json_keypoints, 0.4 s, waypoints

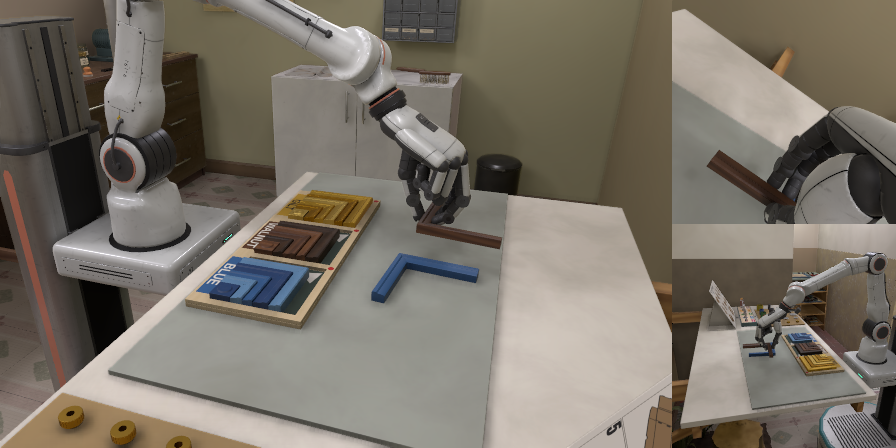R 658 4 90, -1 0 -100, 100 -8 -1, 13, tips 21 49 176, 33 84 178, 9 84 177, -14 60 80, -31 60 73. Base. Camera 767 -878 472, -28 86 -42, 95 31 0
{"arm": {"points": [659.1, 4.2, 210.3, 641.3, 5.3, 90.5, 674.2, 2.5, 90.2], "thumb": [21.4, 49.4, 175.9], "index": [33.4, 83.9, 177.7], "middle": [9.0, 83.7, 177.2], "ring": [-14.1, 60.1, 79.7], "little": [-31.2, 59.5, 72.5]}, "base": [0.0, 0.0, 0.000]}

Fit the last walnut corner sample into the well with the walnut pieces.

{"arm": {"points": [644.1, 2.1, 211.3, 632.9, 5.3, 91.5, 650.6, -3.8, 91.2], "thumb": [23.5, 72.0, 168.2], "index": [31.6, 72.4, 174.0], "middle": [7.9, 73.3, 172.5], "ring": [-14.3, 60.4, 79.3], "little": [-30.6, 59.5, 72.5]}}
